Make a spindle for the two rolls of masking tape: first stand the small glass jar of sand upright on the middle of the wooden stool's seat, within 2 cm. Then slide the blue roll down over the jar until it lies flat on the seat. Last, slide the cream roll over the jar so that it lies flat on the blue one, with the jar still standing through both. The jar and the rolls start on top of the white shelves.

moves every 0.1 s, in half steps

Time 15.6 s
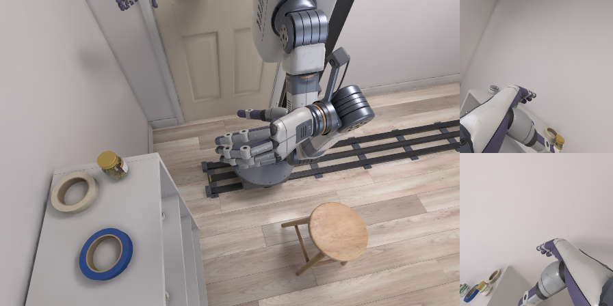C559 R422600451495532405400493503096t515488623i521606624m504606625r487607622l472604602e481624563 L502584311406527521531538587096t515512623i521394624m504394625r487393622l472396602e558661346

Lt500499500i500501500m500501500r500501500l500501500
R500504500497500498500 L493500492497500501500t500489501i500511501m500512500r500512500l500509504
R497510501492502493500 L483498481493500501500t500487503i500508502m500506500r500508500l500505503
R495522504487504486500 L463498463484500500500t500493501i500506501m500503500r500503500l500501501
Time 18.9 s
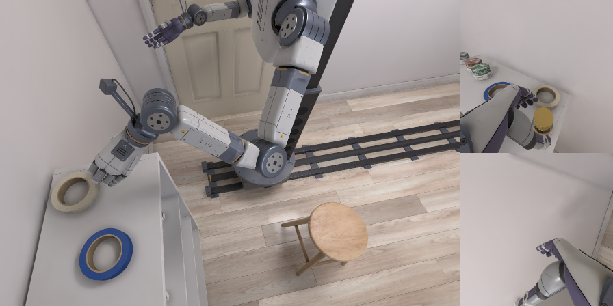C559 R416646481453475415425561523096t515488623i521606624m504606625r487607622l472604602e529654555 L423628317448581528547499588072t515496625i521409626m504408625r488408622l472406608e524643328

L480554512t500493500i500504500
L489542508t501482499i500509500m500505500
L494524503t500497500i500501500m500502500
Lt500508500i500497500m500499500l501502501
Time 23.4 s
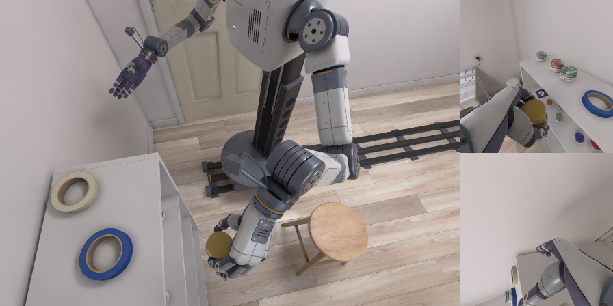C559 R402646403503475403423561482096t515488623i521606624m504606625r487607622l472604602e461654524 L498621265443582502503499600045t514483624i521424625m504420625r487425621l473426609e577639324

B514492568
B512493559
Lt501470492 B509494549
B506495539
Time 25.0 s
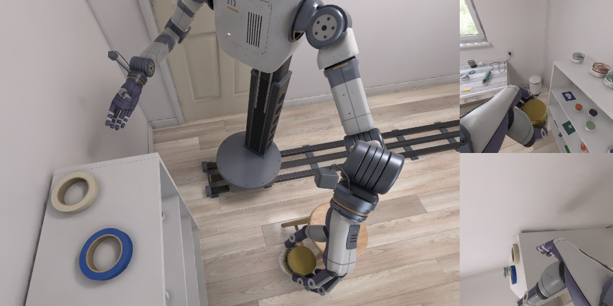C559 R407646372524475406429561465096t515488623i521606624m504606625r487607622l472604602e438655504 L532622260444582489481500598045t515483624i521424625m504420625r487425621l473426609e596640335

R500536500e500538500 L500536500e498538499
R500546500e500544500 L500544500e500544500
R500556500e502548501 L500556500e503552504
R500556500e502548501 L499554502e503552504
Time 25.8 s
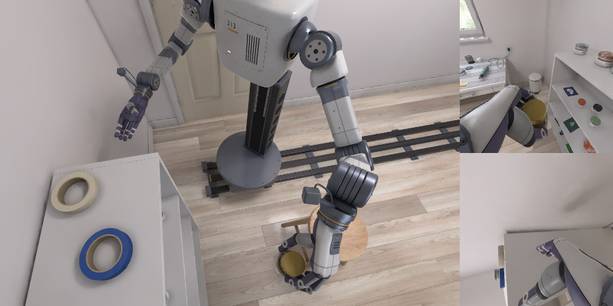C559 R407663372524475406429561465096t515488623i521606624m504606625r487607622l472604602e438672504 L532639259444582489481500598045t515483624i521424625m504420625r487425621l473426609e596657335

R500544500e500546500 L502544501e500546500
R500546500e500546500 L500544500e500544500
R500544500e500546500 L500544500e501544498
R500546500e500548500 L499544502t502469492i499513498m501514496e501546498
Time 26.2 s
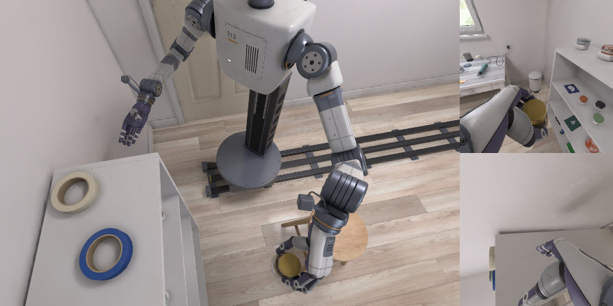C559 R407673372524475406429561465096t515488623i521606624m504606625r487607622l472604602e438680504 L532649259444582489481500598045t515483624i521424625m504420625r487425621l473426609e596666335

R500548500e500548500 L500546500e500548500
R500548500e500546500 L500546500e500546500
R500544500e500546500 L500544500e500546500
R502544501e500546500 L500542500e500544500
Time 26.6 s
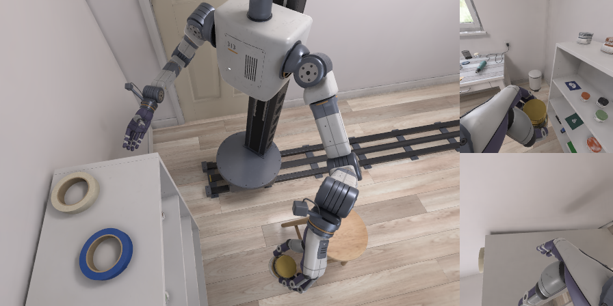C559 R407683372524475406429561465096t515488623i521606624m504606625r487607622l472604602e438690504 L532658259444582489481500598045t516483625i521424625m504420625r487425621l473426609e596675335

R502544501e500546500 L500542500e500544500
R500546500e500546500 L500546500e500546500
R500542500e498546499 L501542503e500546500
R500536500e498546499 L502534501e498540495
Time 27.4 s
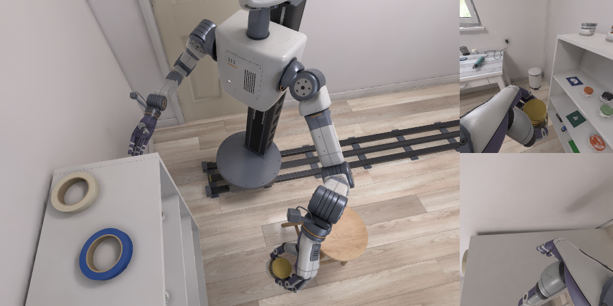C559 R407694372524475406429561465096t515488623i521606624m504606625r487607622l472604602e438703504 L532670260444582489481500598045t516483625i521424625m504420625r487425621l473426609e596688334

hold
L500500500
hold
L506504501
L518516505
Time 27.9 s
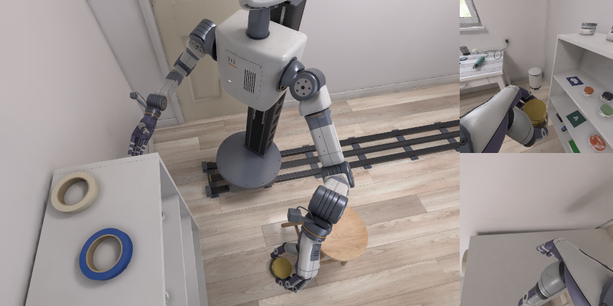C559 R407694373524475406429561465096t515488623i521606624m504606625r487607622l472604602e438703504 L533671260444582489481499598045t516483625i521424625m504420625r487425621l473426609e596688335

L538534510500498500500
L559554517500496500500
L577570522500494500500
L587578525500492500500
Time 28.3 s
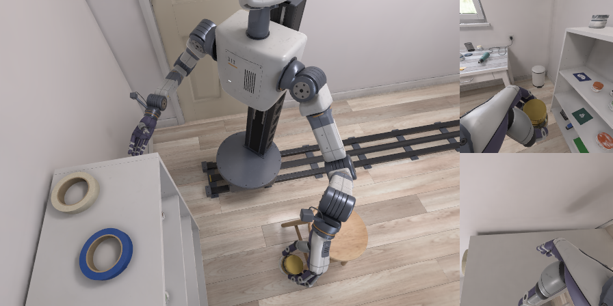C559 R407694373524475406429561465096t515488623i521606624m504606625r487607622l472604602e438703504 L545681263444582488478500598045t516483625i521424625m504420625r487425621l473426609e603694344

L588580526500490500500
L589582529500488500500
L588582531500488500500
L590582532501488498500
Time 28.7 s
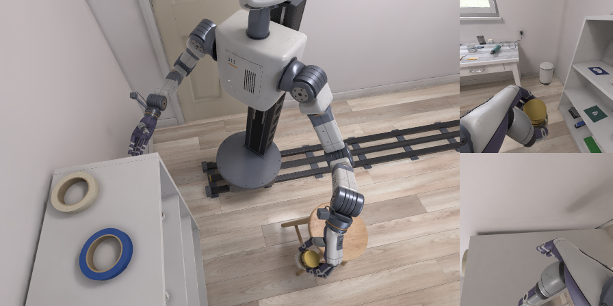C559 R407694373524475406429561465096t515488623i521606624m504606625r487607622l472604602e438703504 L562697268445582483471500596045t516483625i521424625m504420625r487425621l473426609e609702362

L591582535501486498500
L588580535500484500500
L589580538500482500500
L588578540500480500500
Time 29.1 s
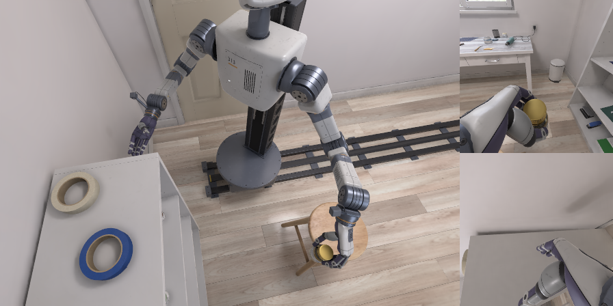C559 R407694373524475406429561465096t515488623i521606624m504606625r487607622l472604602e438703504 L580713275447582478461499592045t516483625i521424625m504420625r487425621l473426609e611708381

L588576544501478498500
L587578546500474500500
L586576548500472500500
L585576552500470500500
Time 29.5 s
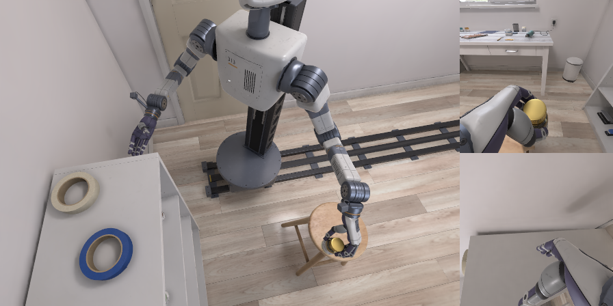C559 R407694373524475406429561465096t515488623i521606624m504606625r487607622l472604602e438703504 L597728283451582469445499584045t516483625i521424625m504420625r487425621l473426609e608711397

L583572556501468498500
L583570560501464498500
L580570563500460500500t500470492m501514495r502504500
L579570564500460500500
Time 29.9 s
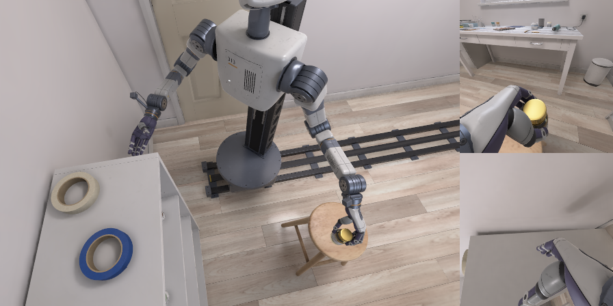C559 R407694373524475406429561465096t515488623i521606624m504606625r487607622l472604602e438703504 L613742294460582458427499568045t516483624i521424625m504420625r488425622l473426609e600714411

L576574565500458500500
L575578563501460498500
L568582559498462499500
L566590555500464500500e449512513
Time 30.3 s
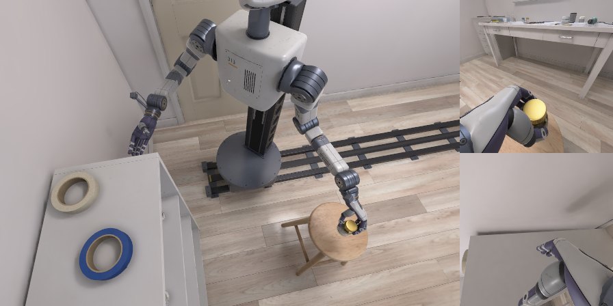C559 R407694373524475406429561465096t515488623i521606624m504606625r487607622l472604602e438703504 L628757306473582449412500547045t516483624i521424625m504420625r488425622l473426609e588717418

L556594547500468500500e473506508
L548596538501474498500e488504498
L533586527501482498500e498502495
L517568514e503502490
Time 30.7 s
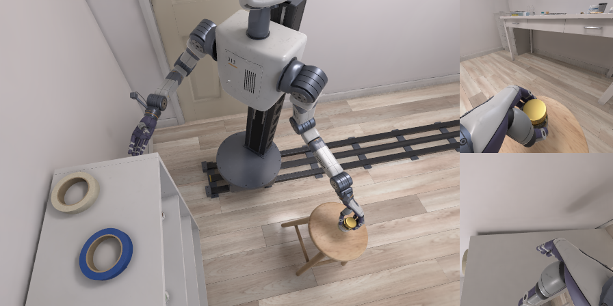C559 R407694373524475406429561465096t515488623i521606624m504606625r487607622l472604602e438703504 L637775313481582446405500532045t516483624i521424625m504420625r488425622l473426609e585717419

L506542506500496500500e505502491
L502520501e500502496
R500500500 Le498502499
hold
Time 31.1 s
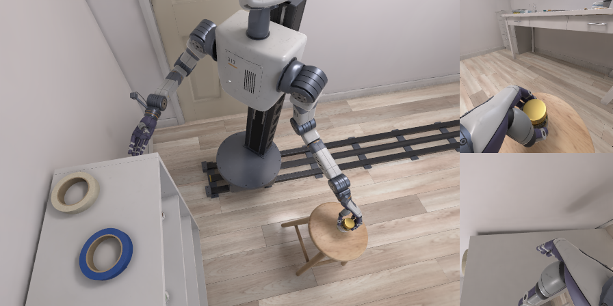C559 R407694373524475406429561465096t515488623i521606624m504606625r487607622l472604602e438703504 L637779313482582445405500531045t516483624i521424625m504420625r488425622l473426609e585718418

hold
L497508496498500495500
L495518493498500492500
L493528492498500492500
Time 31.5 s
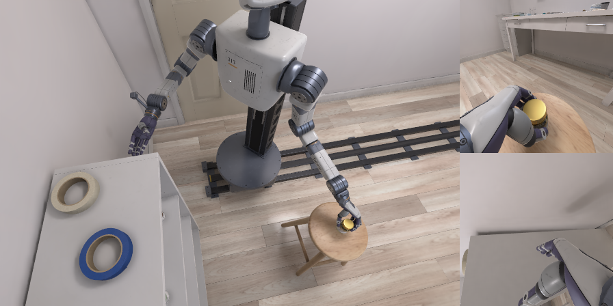C559 R407694373524475406429561465096t515488623i521606624m504606625r487607622l472604602e438703504 L637781312484582445405503532045t516483624i521424625m504420625r488425622l473426609e583719416

L496530495498500492500
L497526498
L498520499
hold
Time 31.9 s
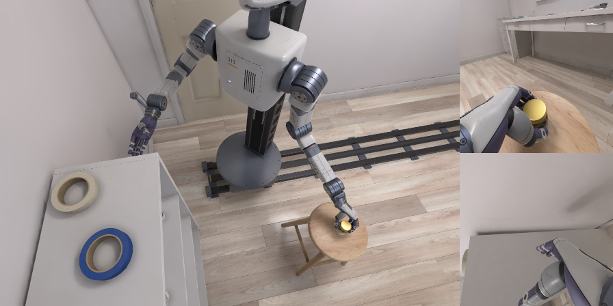C559 R407694372524475406429561465096t515488623i521606624m504606625r487607622l472604602e438703504 L636786311487582444405506532045t516483624i521424625m504420625r488425622l473426609e580720413

hold
hold
L500500500t499474494i499511498m501509498r500505499
Lt500478497i499503499m501508498r500504499
Lt501502502i499485498m500493498r500496500l499496500
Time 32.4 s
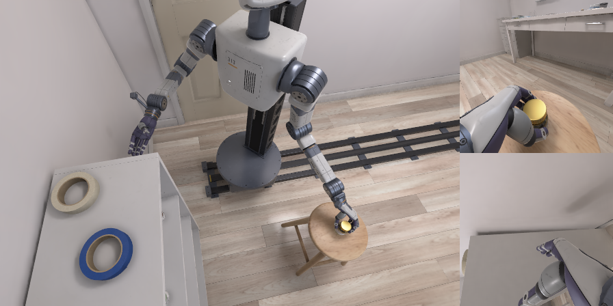C559 R407694373524475406429561465096t515488623i521606624m504606625r487607622l472604602e438703504 L636786311487582444405506531047t516483625i521423625m504419625r488425621l472426609e580720413

Lt499532496i500463492m500472494r500475497l498481497
Lt504550485i500454485m500461489r499459490l497466489
Lt501544481i500467486m500463487r500456485l497460478
Lt496523486r500474489l498470478
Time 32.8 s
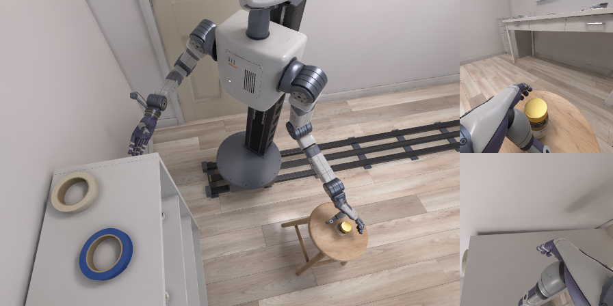C559 R407694373524475406429561465096t515488623i521606624m504606625r487607622l472604602e438703504 L636786311487582444405506531096t519528614i521378612m504381615r487384613l469391598e580720413

Lt497507493i500493495m500489494r501487494l500484485
Lt499503497m500495497r500493496
L499498502t500498502i500503503m500504504r500503503l503504504
L500482504t500496504i500504504m500505504l502504505e508494514
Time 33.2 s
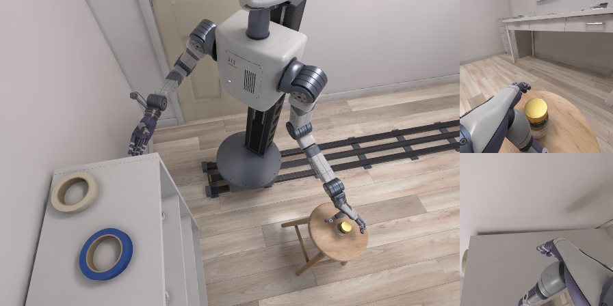C559 R407694373524475406429561465096t515488623i521606624m504606625r487607622l472604602e438703504 L636786311487582444405506531096t515534609i521374610m504373612r488374608l470378587e580720413

L499462506t500495504i500505504m500505504r500505504l501503504e520488530
L492434507500504500500t500495503i500505504m500505504r500504503l501503503e537478548
L480410503498508499500l501504504e540474556
L465394497498514499500t500498502i500503503
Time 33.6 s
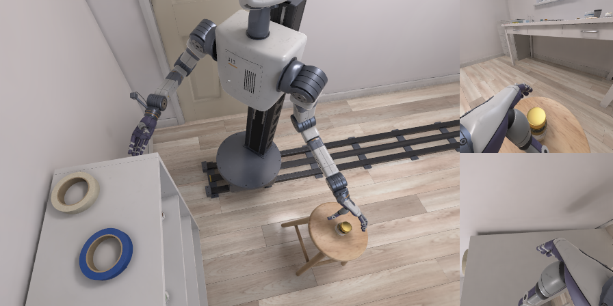C559 R407694373524475406429561465096t515488623i521606624m504606625r487607622l472604602e438703504 L634772312486582444406507534096t515529613i521379614m504379616r488379612l472382591e586717421

L451394489500518500500t500498501
L437398481500522500500t500498501
L430402474498526499500t500498501i500503501m500502501
L424408469498528499500t500501500i501500500m500501500
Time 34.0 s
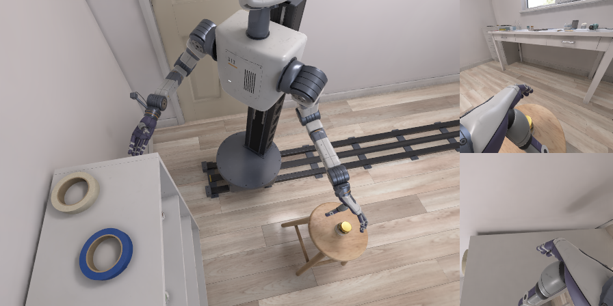C559 R407694373524475406429561465096t515488623i521606624m504606625r487607622l472604602e438703504 L622753309478581446412508548096t515526615i521382616m504380617r488379612l472383592e591712427

L421414465498528499500t500500501i500502501m500501500e545484498
L417418460497528501500t500492504i500506502m500503501e552484485
L415422459497530501500t500500499i500500499m500499500e575474476
L412426457497530501500t500502499i500497498e585470463
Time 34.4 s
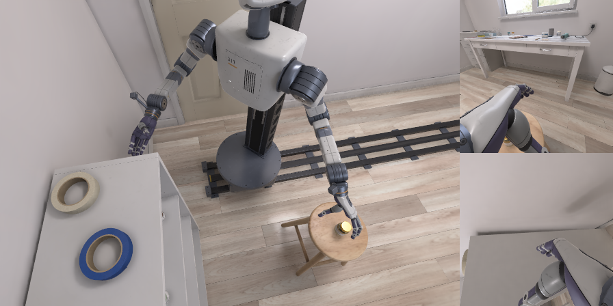C559 R407694373524475406429561465096t515488623i521606624m504606625r487607622l472604602e438703504 L605737301468581450423509563096t515524616i521383616m504381617r488379612l472383592e601709425

L411430459500530500500t500504498i500495498
L410434456500530500500
L408434456497532501500
L406434455497532501500
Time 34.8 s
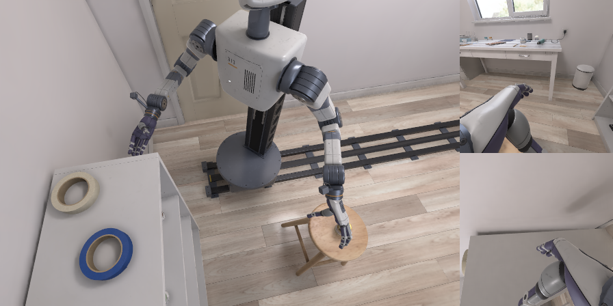C559 R407694373524475406429561465096t515488623i521606624m504606625r487607622l472604602e438703504 L587724294459581457437510577096t515527615i521380615m504380617r488379612l472383592e612706414

L406434455497532501500e534492411
L406434455498530499500e530488402
L408434456497530501500e524486396
L407430457497528501500e517484392
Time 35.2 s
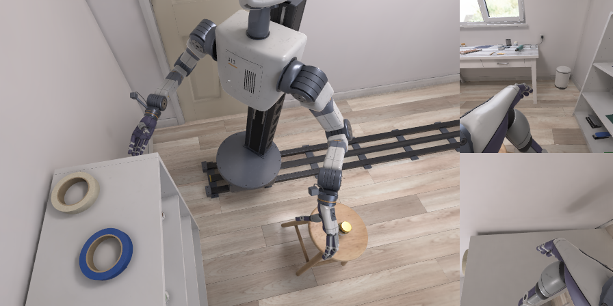C559 R407694373524475406429561465096t515488623i521606624m504606625r487607622l472604602e438703504 L568711285451580465454511588096t515527615i521380615m504380617r488379612l472383592e618705396

L409428458499528502500e510480389
L410426461499528502500
L410426461499528502500
L409424465498526499500
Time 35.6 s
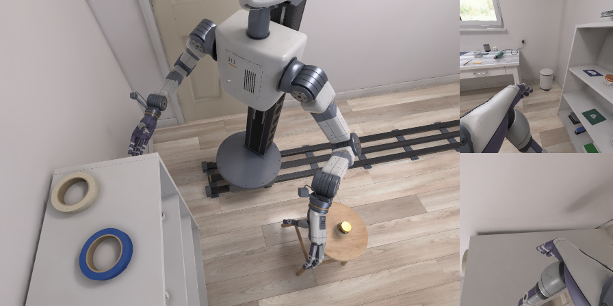C559 R407694373524475406429561465096t515488623i521606624m504606625r487607622l472604602e438703504 L550697278445579474471511595096t515527615i521380615m504380617r488379612l472383592e618700374

L411420466498524499500
L414420470497522501500
L414418473499520502500
R500500500 L415414476499520502500
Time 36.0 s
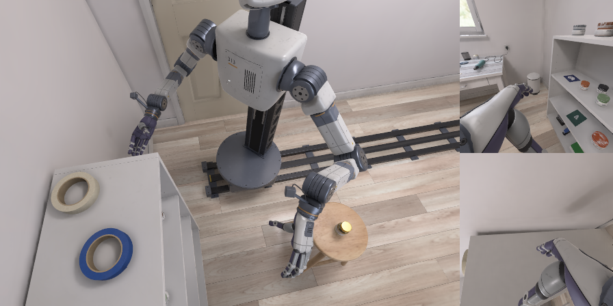C559 R407694372524475406429561465096t515488623i521606624m504606625r487607622l472604602e438703504 L533681273442579482485512598096t515527615i521380615m504380617r488379612l472383592e614692353

L418410479499518502500
L420406483499516502500
L422402488499514502500
L426402493499510502500
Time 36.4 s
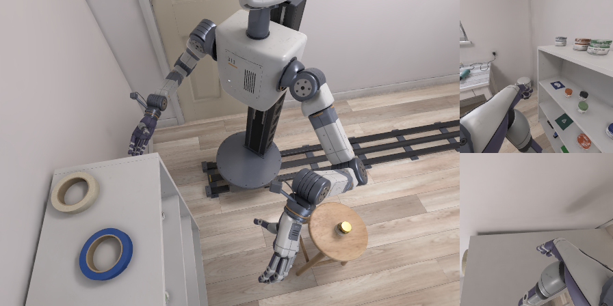C559 R407694372524475406429561465096t515488623i521606624m504606625r487607622l472604602e438703504 L518663270440579488496512599096t515527615i521380615m504380617r488379612l472383592e604683335

L427398496499508502500
L426400498497508501500
L423402498497508501500
L418410495499510502500
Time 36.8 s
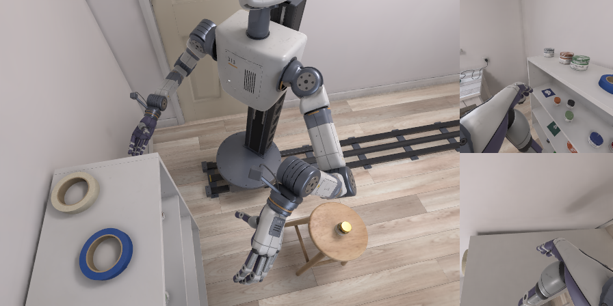C559 R407694372524475406429561465096t515488623i521606624m504606625r487607622l472604602e438703503 L503644270439579490501513599096t515527615i521380615m504380617r488379612l472383592e587673322

L413414492499510502500
L406422489499510502500
L398430486498512499500
L392444483499512502500
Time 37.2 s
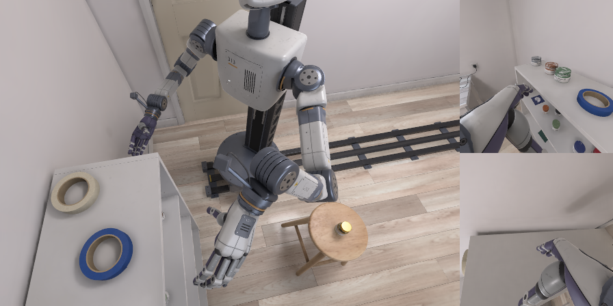C559 R407694372524475406429561465096t515488623i521606624m504606625r487607622l472604602e438703504 L484630268439579495509513599096t515527615i521380615m504380617r488379612l472383592e567662314

L387456481499514502500
L382472478499514502500
L380482477499514502500
L379494478499512502500
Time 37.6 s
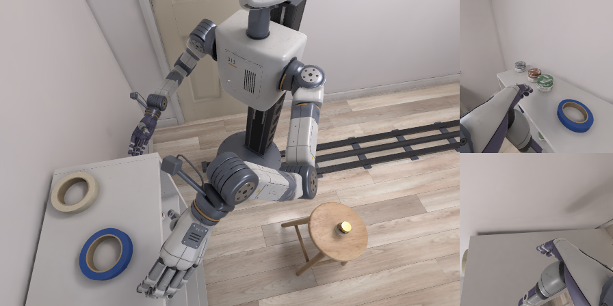C559 R407694372524475406429561465096t515488623i521606624m504606625r487607622l472604602e438703504 L461624264438579501518513597096t515527615i521380615m504380617r488379612l472383592e548652314

L380502481499512502500
L385512488497510501500
L395518496499508502500
L419520501
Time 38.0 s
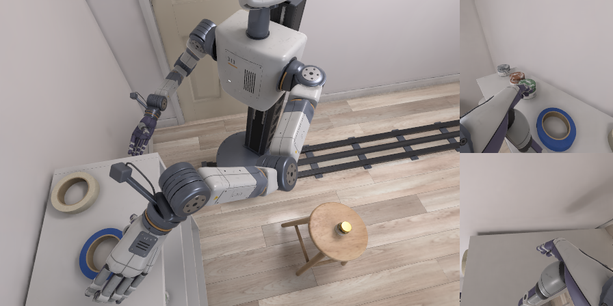C559 R407694372524475406429561465096t515488623i521606624m504606625r487607622l472604602e438703504 L440626263439579505525513596096t515527615i521380615m504380617r488379612l472383592e533645317

L445518504
L476510502
L493506501499500502500
hold
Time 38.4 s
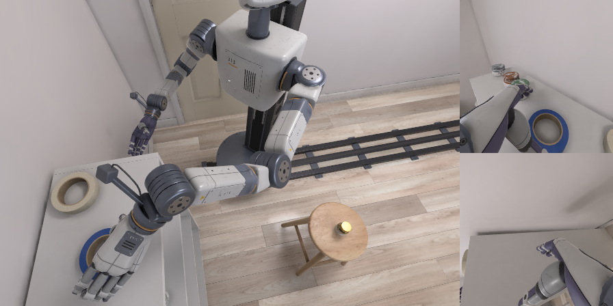C559 R407694372524475406429561465096t515488623i521606624m504606625r487607622l472604602e438703504 L435628263438578505525514596096t515527615i521380615m504380617r488379612l472383592e528644320

hold
L500500500
L495504502
L488514505499500497500
L476530507498500495500t500499501i500501501m500501501r500501501l500501501
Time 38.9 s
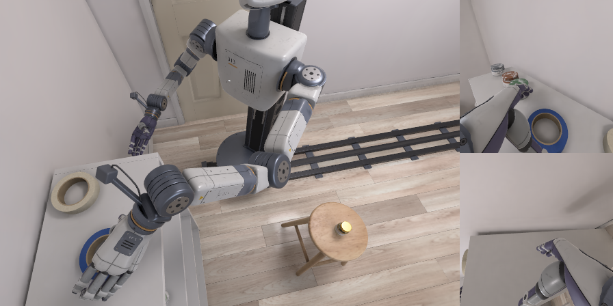C559 R407694372524475406429561465096t515488623i521606624m504606625r487607622l472604602e438703504 L434630264439579505525514596096t515526615i521380615m504380617r488379612l472383592e527645320

L465546510498500495500
L459556512498502495500t500498501i500501501m500501500r500503502l500502502
L465560510t500494503i500504502m500502501e489522508
L478552506499500497500t500497502m500503502r500503502l500502502
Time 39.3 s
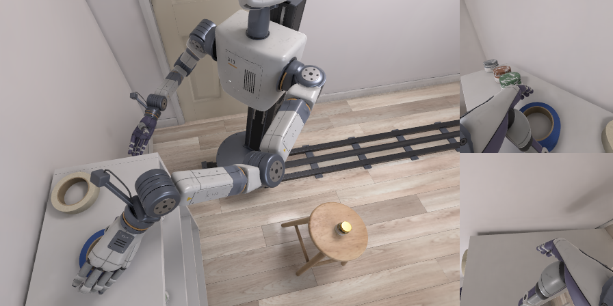C559 R407695372524475406429561465096t515488623i521606624m504606625r487607622l472604602e438703504 L427640266441581505527514595096t515523617i521383617m504382618r488382614l472385594e524648322

L488542505m500501500
L494526503t500502499m500501501
Lt500499500
L498502499t500495501i500502501m500502501
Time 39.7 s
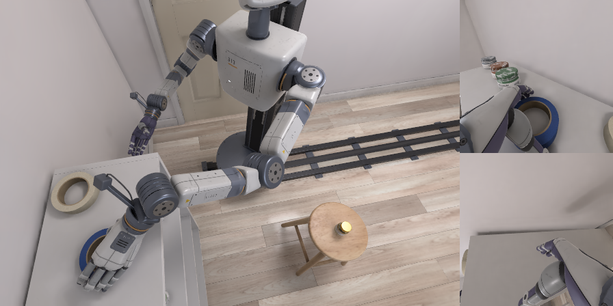C559 R407694372524475406429561465096t515488623i521606624m504606625r487607622l472604602e438703504 L426645266441581504526514596096t515522617i521384618m504383619r488383616l472386595e524651322

Lt500499500i500499499m499500500
Lt500498501i500501500m500501500r500505504l500505504
Lt500501501i500502502m500504503r500504503
Lt500491506i500509506m500511506r500512505l500510507
Li500509506m500511505r500513503l501512507
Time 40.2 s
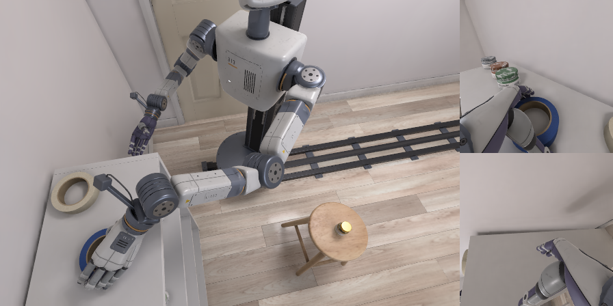C559 R407694372524475406429561465096t515488623i521606624m504606625r487607622l472604602e438703504 L426645266441581504526514596096t515518620i521388620m504389622r488390619l472393600e524651322

Lt500487504i500512505m500512503r500511502l500506504
Lt500496501i500501500m500499500r500503501
Lt499491503i500501500m500499500l500498499
Lt499486504i500503501m500501500
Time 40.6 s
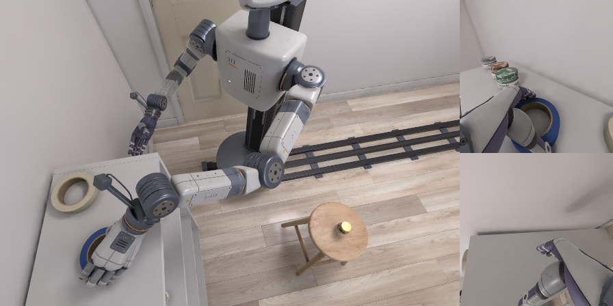C559 R407694372524475406429561465096t515488623i521606624m504606625r487607622l472604602e438703504 L426645266441581504526514595096t516514622i521394624m504392624r488395621l472399604e524651322

Lt499484504i500506502m501504501r500505501
Lt498486503m501506501r501506502
Lt497488503i499506502m501508501r501507502
L500502500
Lm501507501r501506502
hold
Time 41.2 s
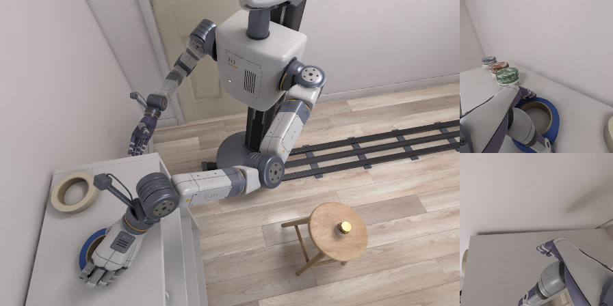C559 R407694373524475406429561465096t515488623i521606624m504606625r487607622l472604602e438703504 L426644266441581504526514596096t516513623i522395624m504391624r487393621l472398603e524651322

hold
L503486499t496486503i499504501r501503501
L511468501
L536444509
L564434517i499504501m501508501r502505501l500501501
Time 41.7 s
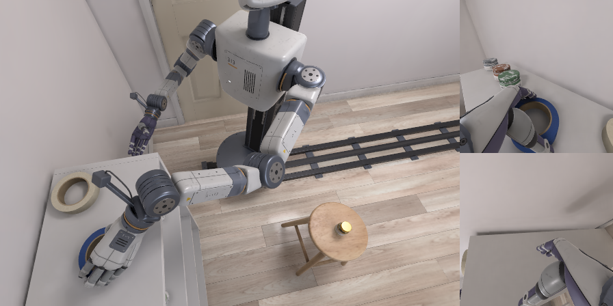C559 R407695372524475406429561465096t515488623i521606624m504606625r487607622l472604602e438703504 L428640267441581504526514596096t514511623i521396625m504391624r487392621l472398603e525649321

L596442521
L610460525
L621478526t499487503i499503501r501504501
L620488528e592532478
